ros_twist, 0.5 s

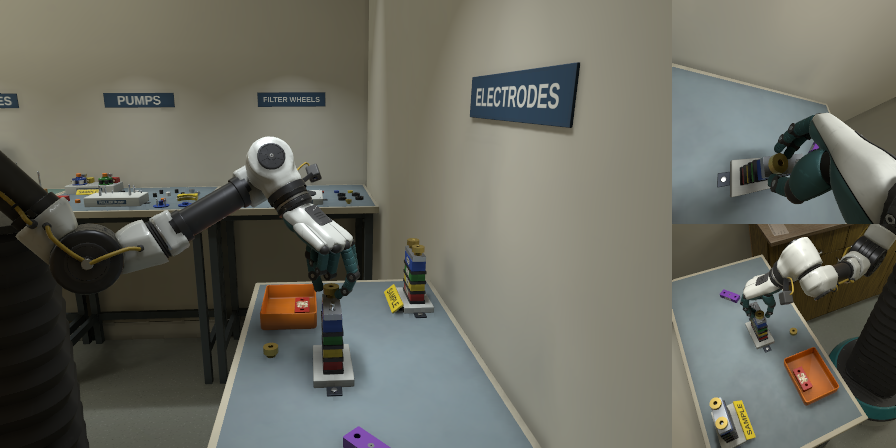R 538 -373 137, 0 0 -100, 50 -87 0, 28, tips 16 25 125, 25 68 126, 7 68 125, -10 42 57, -22 41 51. Base. Camera 196 -998 432, 48 84 -26, 87 -49 0

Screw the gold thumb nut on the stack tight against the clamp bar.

twist: {linear: {x: 0.001, y: 0.001, z: 0.001}, angular: {x: 0.00, y: -0.01, z: 1.87}}
gripper: {position: 0.028}
thumb: {thumb_x: 0.000, thumb_y: 0.000, thumb_z: 0.000}
index: {index_x: -0.002, index_y: 0.001, index_z: 0.000}
middle: {middle_x: 0.000, middle_y: 0.000, middle_z: 0.000}
ring: {ring_x: 0.000, ring_y: -0.002, ring_z: 0.012}
little: {little_x: 0.001, little_y: -0.003, little_z: 0.010}
cmd_vel: {linear: {x: 0.000, y: 0.000}, angular: {z: 0.000}}
